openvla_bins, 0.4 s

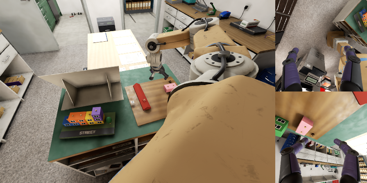R 151 -109 802, 28 27 92, -81 -44 38, 73, tips 0 -45 146, 0 45 147. L -544 192 -123, 0 66 75, 56 -62 55, 126, tips 0 75 146, 0 -74 147. Base. Head -56 49. Camera 665, 0 -66 -75

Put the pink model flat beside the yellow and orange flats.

165 131 140 129 166 170 149 128 128 128 128 128 128 128 128 128 128 128 128 255 128 128 128 128 128 128 128 128 128 128 128
